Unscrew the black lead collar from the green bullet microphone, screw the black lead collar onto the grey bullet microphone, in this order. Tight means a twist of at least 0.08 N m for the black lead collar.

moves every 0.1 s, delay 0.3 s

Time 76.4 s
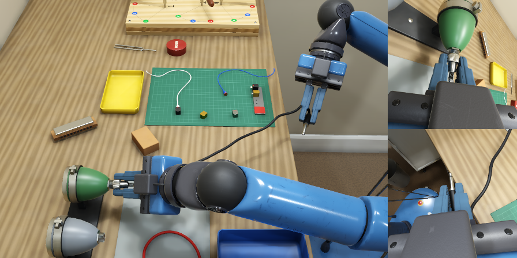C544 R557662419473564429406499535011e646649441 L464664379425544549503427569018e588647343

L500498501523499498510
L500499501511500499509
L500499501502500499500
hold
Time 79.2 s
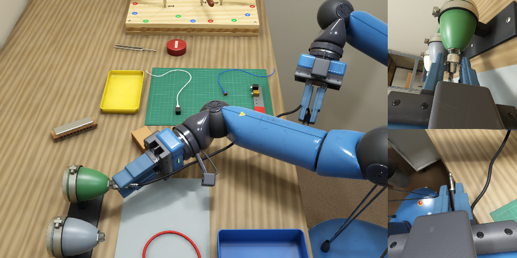C544 R557662419473564428406500535011e646649441 L464663376422513438500598521027e575634371

hold
hold
L499500499
L498500499500500500481
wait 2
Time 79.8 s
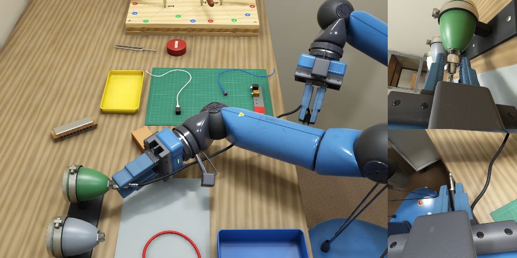C544 R557662419473564428406500535011e646649441 L464663376422513438500598520027e575634371

hold
L500499500502500500500
L500500500512500500500
L500501501524500499500
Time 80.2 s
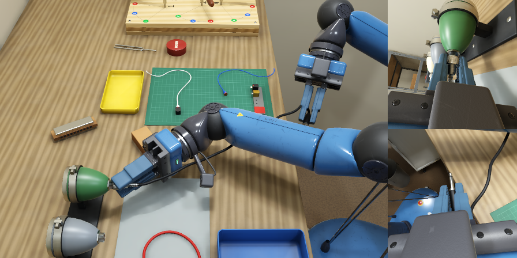C544 R557662419473564428406500535011e646649441 L463663376422513438500598520018e574634371

L500502501536500499500
L501502501545500499500
L501502502549500499500
L501502502549499499500
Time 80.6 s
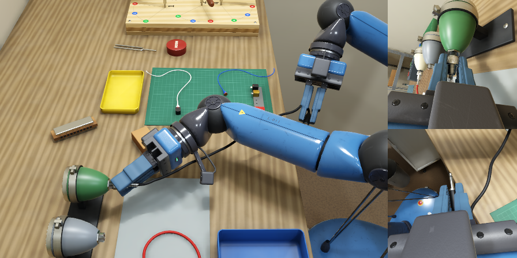C544 R557662419473564428406500535011e646649441 L464664376423534447501585553018e578637367

L501502503549499499500
L501501503549499499500
L501500503549499499500
L502500504549499498500
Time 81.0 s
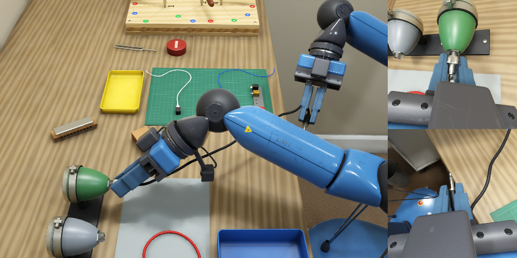C544 R557662419473564428406500535011e646649441 L464665377423563486503524597018e582642357

L502499504547499498500
L502499504545499498500
L502498503542499498500
L502498503539499498500
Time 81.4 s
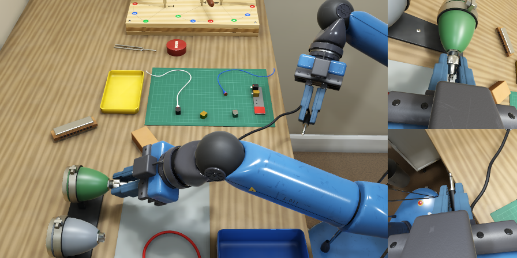C544 R557662418473564428406500535011e646649441 L464664378424556533503452587018e586646347

L503498502536499498500
L502497502532500498500
L502498502526500498500
L502498501515500498500
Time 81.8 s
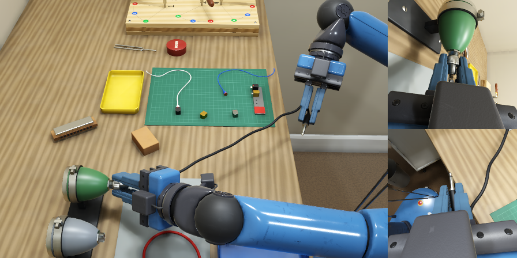C544 R557662419473564429406500535011e646649441 L464664379424527559502410543018e588647342

hold
hold
hold
L501499500500500500500
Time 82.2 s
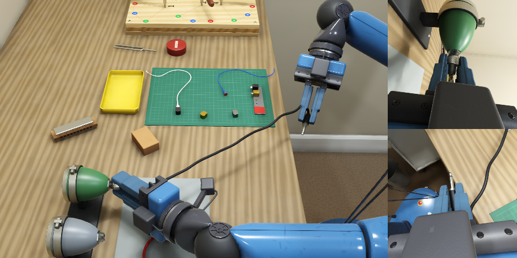C544 R557662419473564428406500535011e646649441 L464663379424513564500402520018e588647341

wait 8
L501499500500500500510
L501499500500500500509
hold
hold
hold
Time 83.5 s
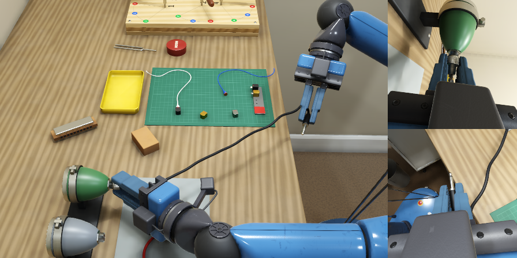C544 R557662419473564428406500535011e646649441 L464663379424513564500402520018e588647341

hold
L500501500496500500500
L501501500484500501500
L502501500474501501500
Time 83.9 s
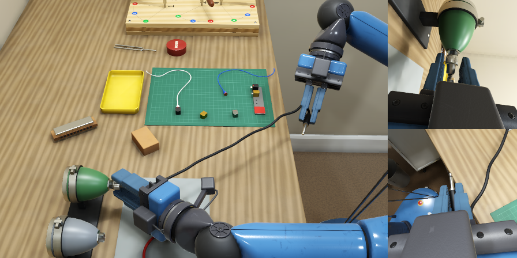C544 R557662419473564428406500535011e646649441 L464663379424513564500402520027e588647341

L501502500468501501500
L500502499464500501500
L499502498460499501500
L499502497457499501500
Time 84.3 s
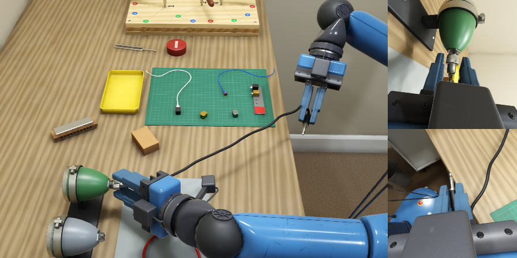C544 R557662419473564428406500535011e646649441 L464664379425530559501411546027e588647343

L499501496454499501500
L500501496451500501500
L500500496450500501500
L499500496450500501500
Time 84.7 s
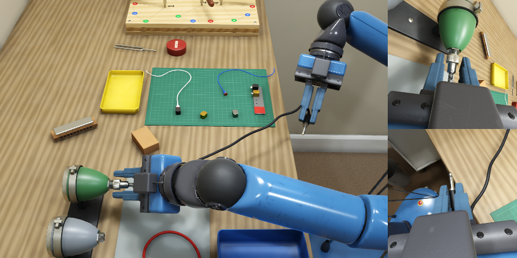C544 R557662419473564428406500535011e646649441 L464665378424557530502455589027e586645349

L499499496449499501500
L500499497449499502500
L500498498449500502500
L500498498449500501500
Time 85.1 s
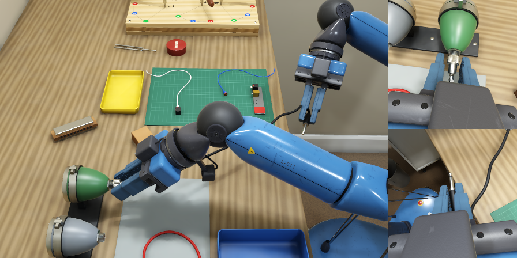C544 R557662419473564428406500535011e646649441 L464665376423562483502529596027e581642359

L500497499454500501500
L500497500463500501500
L501498500475500501500
L501499500489500500500
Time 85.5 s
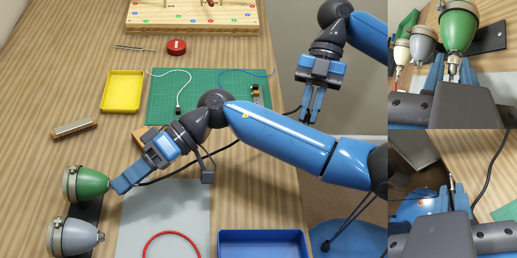C544 R557662419473564428406499535011e646649441 L464664376423531445501588548027e577636369

L500499499
L500499499500500500500
hold
hold
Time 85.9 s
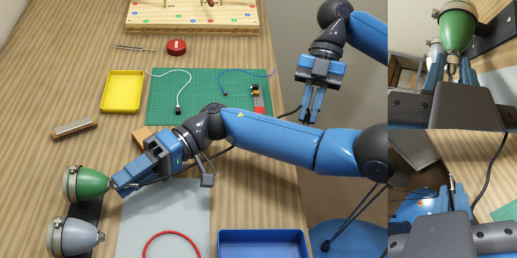C544 R557662419473564428406500535011e646649441 L464663376422513438500598520027e575634371

hold
L500501500500500500481
hold
hold
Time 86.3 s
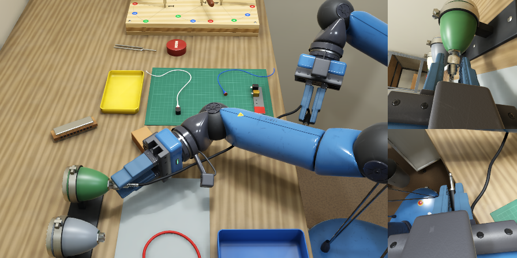C544 R557662419473564428406500535011e646649441 L464663375422513438500598520027e575634371

hold
hold
hold
L500499500502500500500
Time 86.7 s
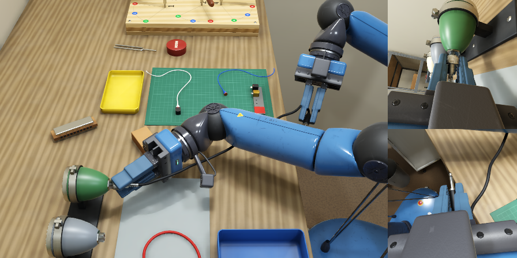C544 R557662419473564428406500535011e646649441 L464663375422513438500598520018e575634371

L500500500512500500500
L500501500524500499500
L501502501536500499500
L501503501545500499500
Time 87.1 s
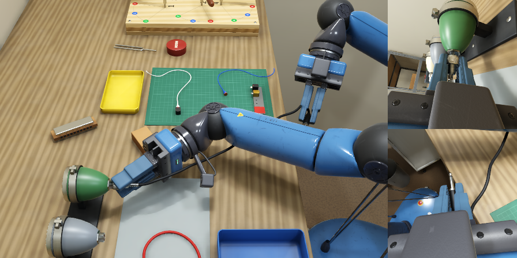C544 R557662419473564428406500535011e646649441 L464663375422518439501596528018e576635370

L501503502549499499500
L501502502549499499500
L501502503549499499500
L501501503549499499500
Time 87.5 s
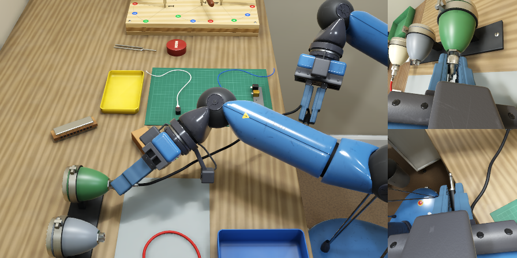C544 R557662419473564428406500535011e646649441 L464664376423552464502559581018e580640362

L501500503549499499500
L502500503549499498500
L502499503548499498500
L502499503546499498500
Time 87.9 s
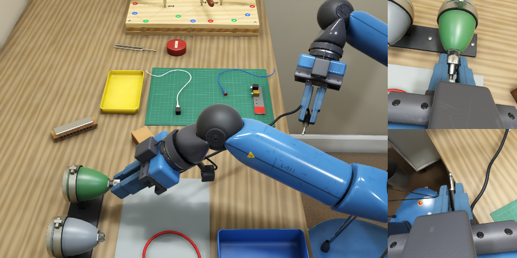C544 R557662419473564428406500535011e646649441 L464665378424564511503487599018e584644352

L502498503542499498500
L502498503538499498500
L503498502536499498500
L503498501532500498500
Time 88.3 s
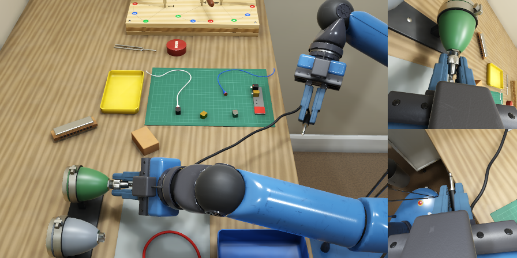C544 R557662419473564428406500535011e646649441 L464664379424542550502425567018e588647344

L503498501526500498500
L502499501514500498500
L502499501
hold
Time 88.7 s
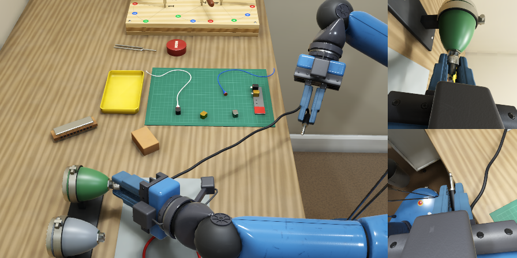C544 R556662419473564428406500535011e646649441 L464663379424514564501403524018e588647341

hold
L501499500500500500500
hold
hold
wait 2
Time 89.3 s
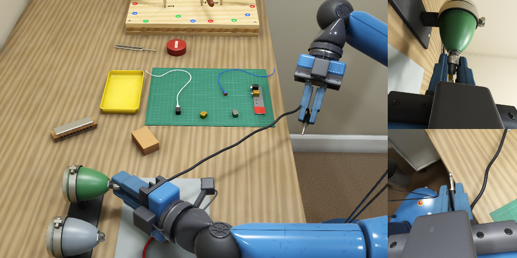C544 R557662419473564428406500535011e646649441 L464663379424513564500402520018e588647341

L501499500500500500510
L501499500500500500509
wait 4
L500501500495500500500
L501502500484500500500
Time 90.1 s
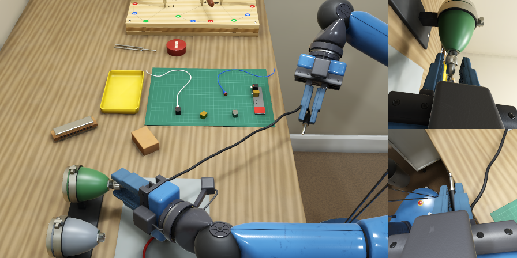C544 R557662419473564428406499535011e646649441 L464663379424513564500402520027e588647341

L502502501473501501500
L501502500467501501500
L500502498464500501500
L499502498460499501500
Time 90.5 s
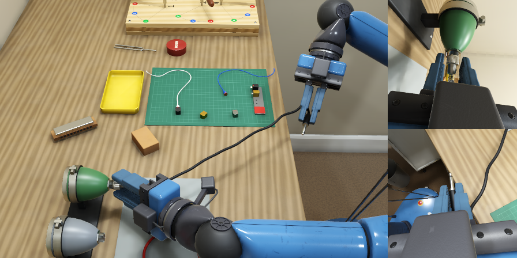C544 R557662419473564428406500535011e646649441 L464664379425523561501407536027e589647342

L499502497457499501500
L499501496454500501500
L499500496451500501500
L500500496450499502500
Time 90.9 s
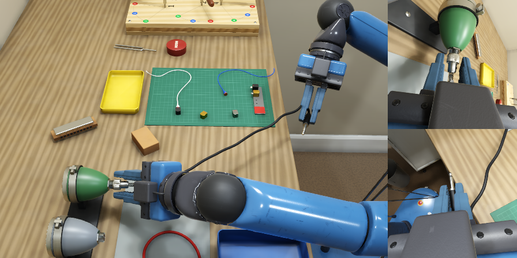C544 R557662419473564428406500535011e646649441 L464665379424552539502442581027e587646347

L500500496449499502500
L499499497449500501500
L500498497449500501500
L500498497449500501500
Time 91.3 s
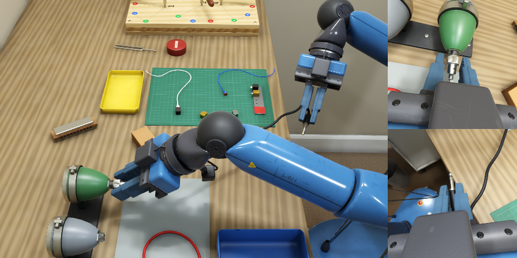C544 R557662419473564428406500535011e646649441 L464665377423564493502512599027e583643356

L500498498450500501500
L500497499455500501500
L500497500464500501500
L500498500476500501500
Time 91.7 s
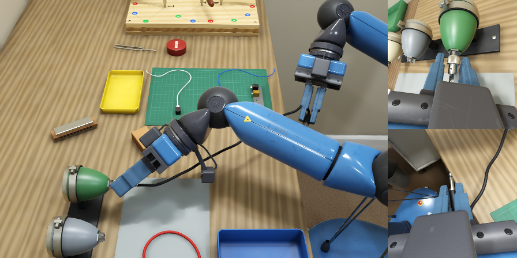C544 R557662419473564428406499535011e646649441 L464664376423540451501578562027e578638367

hold
hold
L501500499500500500500
hold
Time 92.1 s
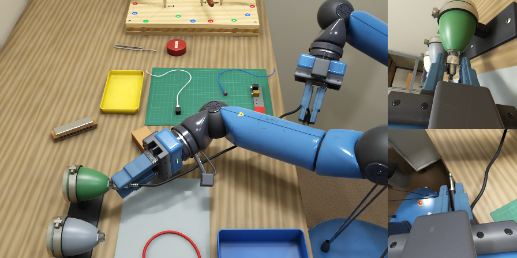C544 R557662419473564428406500535011e646649441 L464663376422513439501598520027e575634371

L500500500
L500500500500500500481
hold
hold
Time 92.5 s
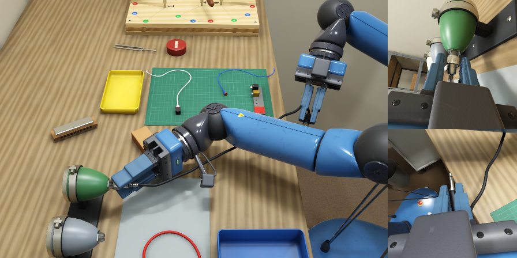C544 R557662419473564428406500535011e646649441 L464663376422513439500598520027e575634371

hold
hold
hold
L500500500506500500500
L500501500518500500500
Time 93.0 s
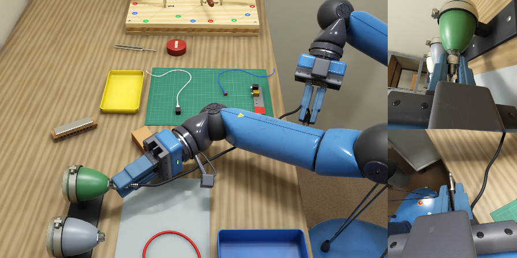C544 R557662419473564428406500535011e646649441 L464663376422513439501598520018e575634371

L500502500531499499500
L501502501541499499500
L501503501547500499500
L500502502549500499500
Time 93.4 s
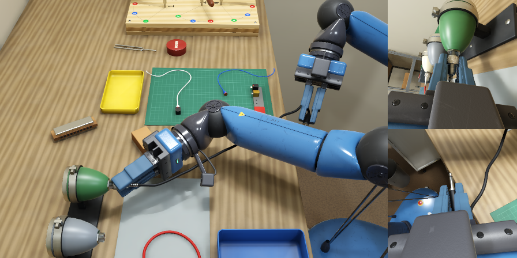C544 R557662419473564428406500535011e646649441 L464664376422525442501592539018e577637368

L500502503550500499500
L500501503550501499500
L500501503550501499500
L500500503550500499500
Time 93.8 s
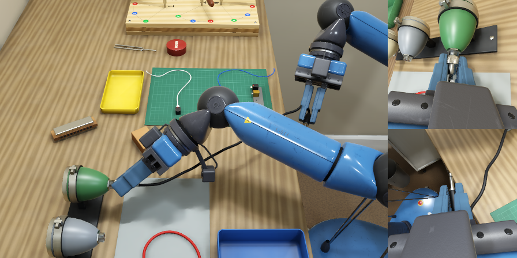C544 R557662419473564428406500535011e646649441 L464665377423558473501544590018e582642359

L500499503550500498500
L500499503548501499500
L500498503545501499500
L501498502541500499500
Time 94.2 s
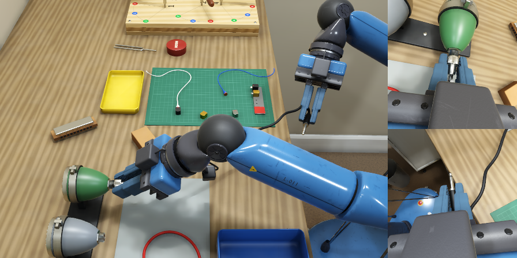C544 R557662419473564428406500535011e646649441 L464665378424561521501469595018e586646348

L500497501538500499500
L500498501535500499500
L500498500531500499500
L500498500521500500500
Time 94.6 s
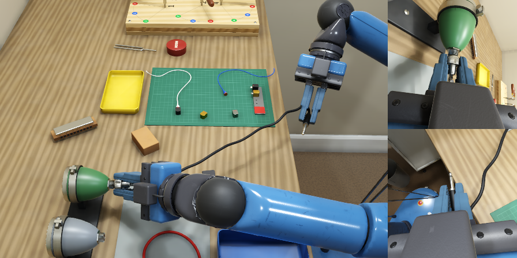C544 R557662419473564428406500535011e646649441 L464664379425536555501417556018e588647343

L500498500509500500500
hold
hold
hold
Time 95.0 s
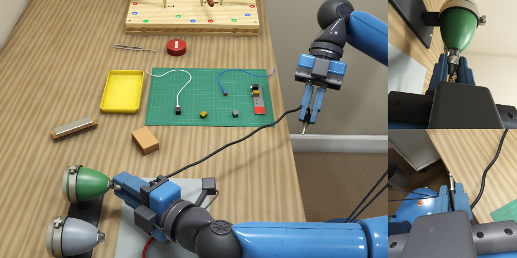C544 R557662419473564428406500535011e646649441 L464663379425513564501402520018e588647341

hold
hold
L501499502
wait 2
L500500500
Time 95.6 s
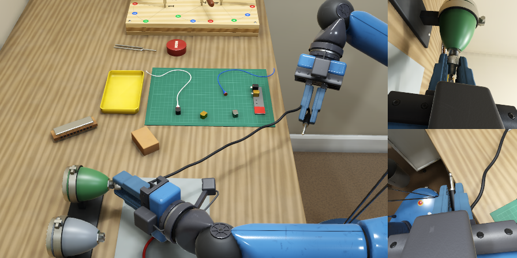C544 R557662419473564428406500535011e646649441 L464663380425513565500402520018e588647341

hold
R502500497 L502499496
R506500490 L506499490
R508499479 L507500480
R506499468 L506499469
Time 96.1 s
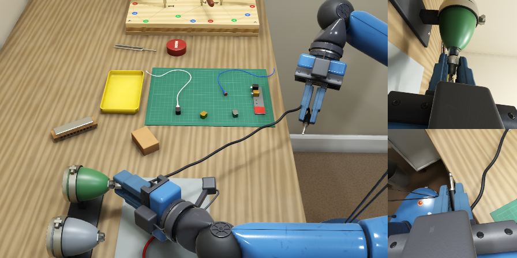C544 R557662418473564428406500535011e647649442 L465663379425513565500402520018e589647341

R503499462 L502499462
R500499461 L499500461
R497499465 L497500466
R495499471 L495500472
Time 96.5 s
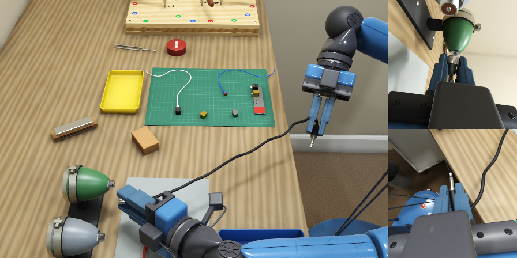C544 R560662406473565429406500535011e652647450 L467663367425513565500402520018e591648338

R494499480 L494500480
R494499487 L493500487
R496499493 L495499493
hold
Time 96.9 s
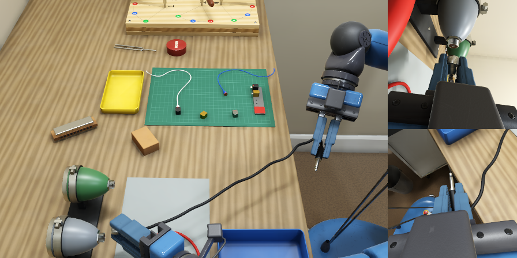C544 R558662393473564429406500535011e646649458 L466663354425513565500402520018e587646333

hold
hold
hold
hold
hold
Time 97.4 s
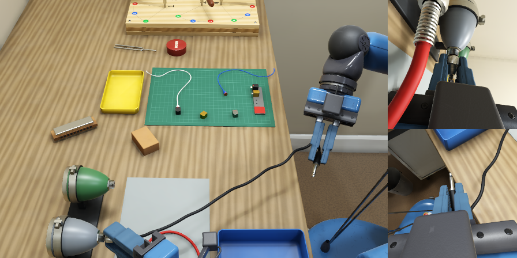C544 R557662391473564428406500535011e644649458 L464663352425513565500402520018e586645332

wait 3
L499499500
L498499500500499500500
L497500500500498500500
L497500501
L497499501499500500500
L498499501495500500500
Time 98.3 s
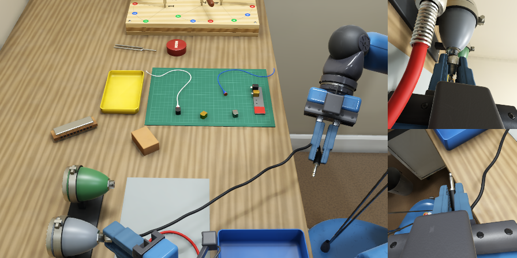C544 R557662391473564428406500535011e644649458 L464663352424513564500402520018e586645333

L498500501489500500500
L498500501482500501500
L498501501476500501500
L498501500469500501500
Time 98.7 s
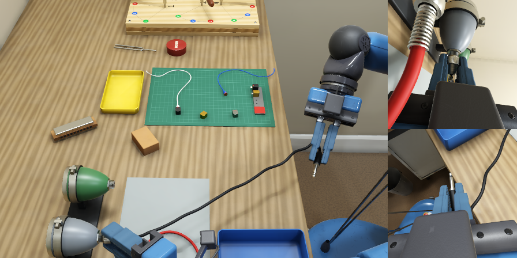C544 R557662391473564428406499535011e644649458 L463663352424517563500403525018e586645333

L498501500463500501500
L498502500458500501500
L498501499454501501500
L498501499452501501500
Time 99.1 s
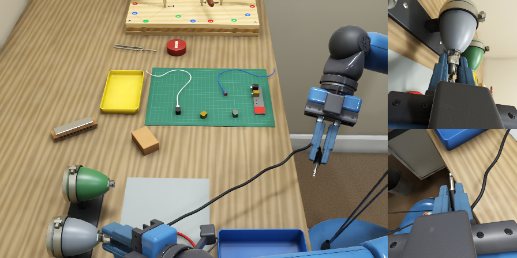C544 R557662391473564428406499535011e644649458 L463664351424541550500422563018e587646336

L498501498451501501500
L498500498450501501500
R499500500 L498499498450501501500
L498499498451501500500
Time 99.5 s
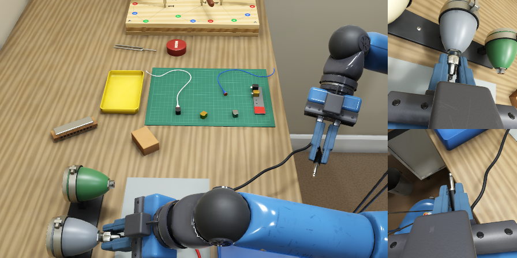C544 R557662391473564428406499535011e644649458 L463665350424564511499482598018e586646343

L498498498451501500500
L498497498450501500500
L498497499451501500500
L498497500459502499500
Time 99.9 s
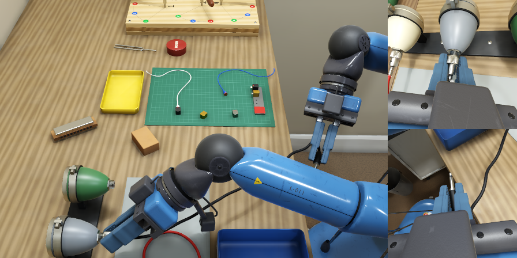C544 R557662391473564428406499535011e644649458 L463664349424553463499556583018e584644352

L498497501469502499500
L498498501482501499500
hold
hold
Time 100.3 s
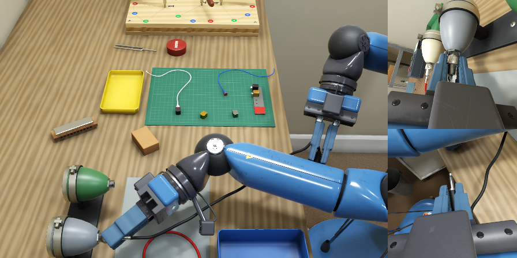C544 R557662391473564428406500535011e644649458 L463663348424519438499595530018e582643357

hold
L500499501
L502499501
L503499501
hold
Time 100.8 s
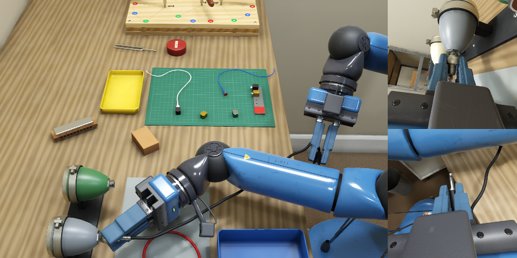C544 R557662391473564428406500535011e644649458 L463663348424513437500598520018e582642357

hold
hold
L501499500500500500500
hold
hold
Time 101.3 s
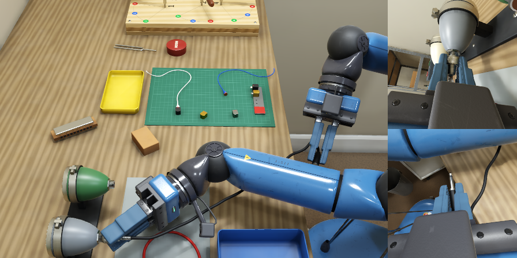C544 R556662391473564428406500535011e644649458 L463663348423513437500598520018e582643357

hold
L501499500
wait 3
L501499500500500500510
L501499500500500500509
hold
hold
L500500500
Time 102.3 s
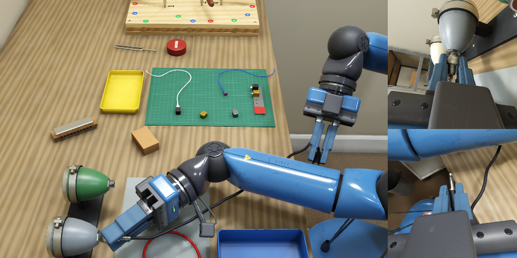C544 R557662391473564428406500535011e644649458 L463663348423513437500598521023e582642357

L500501501507500500500
L501501501518500500500
L502501501531500500500
L502502502543500499500
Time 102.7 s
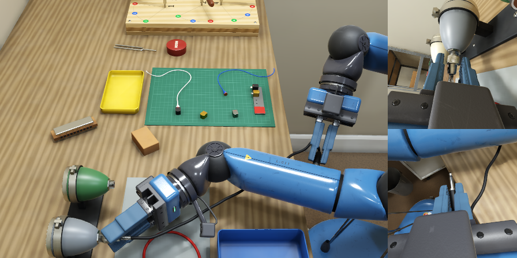C544 R557662391473564428406500535011e644649458 L463663348423516438500597525027e582643357

L501502502549500499500
L500502503549500499500
L499503504550500499500
L499501504551501500500
